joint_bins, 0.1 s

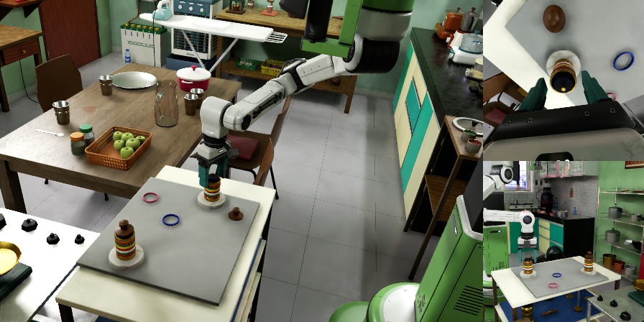R joints 59 63 -119 126 52 -86 98, 689 24 100, 0 0 -100, 38 92 0, 68. Torso joints 519. Base. Camera 335 1036 817, 22 -83 -52, -95 -30 8

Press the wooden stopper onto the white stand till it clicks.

128 129 130 130 130 126 129 184 128 128 128 128
